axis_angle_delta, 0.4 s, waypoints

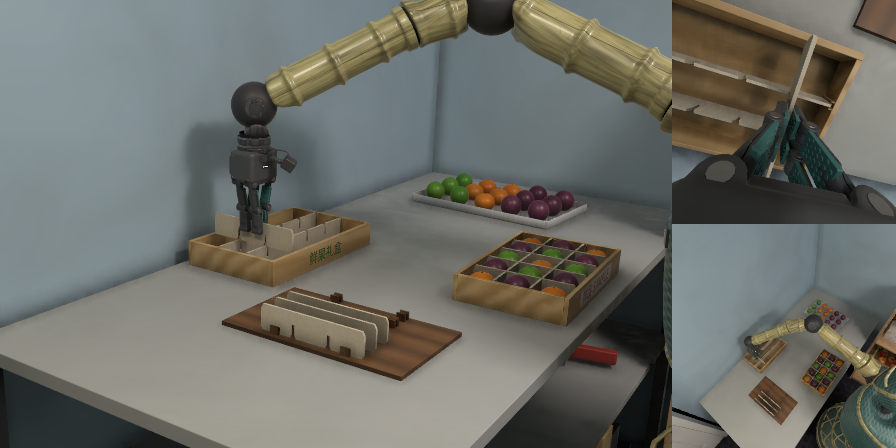R 940 -110 868, 0 0 -100, 22 97 0, 3. Base. Camera 255 1309 1321, 33 -90 -28, -94 -35 3

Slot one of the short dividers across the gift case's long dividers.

position: 0.0 0.0 -2.0; rotation: 0.65 0.28 -0.71 0.8; gripper: 0.0
base: 0.0 0.0 0.0
